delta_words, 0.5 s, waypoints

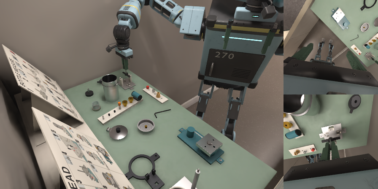R -111 538 976, 1 100 0, -62 0 79, 7. L 343 266 603, 0 100 0, -93 0 37, 110. Camera 666, -2 61 80, 100 3 0

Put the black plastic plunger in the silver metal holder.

R left 1 down 35 away 5 cw 1 close 7 L right 0
